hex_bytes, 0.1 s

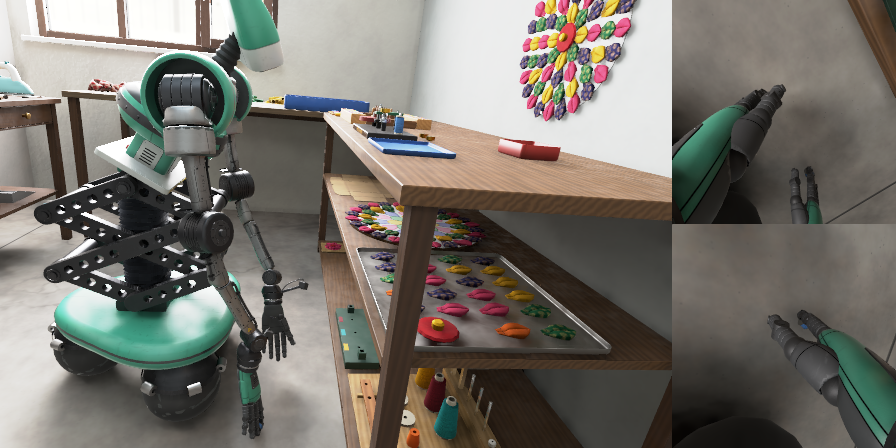R -221 854 910, -67 74 11, 67 65 -35, 44, tips 67 91 84, 32 145 95, 5 155 100, -22 148 93, -49 123 82. L -112 769 1056, 13 42 -90, -5 -90 -43, 29, tips 56 -104 74, 27 -143 97, 5 -153 102, -18 -145 97, -39 -121 88. Base. Camera 916, 3 31 95, 100 -9 0

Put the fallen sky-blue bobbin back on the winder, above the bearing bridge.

800800800800800800ADB7F580E7EF80080080080080080080E7F580D8217F980E800800800800800800B0E800800800800800800800800800800800800800800800800800800
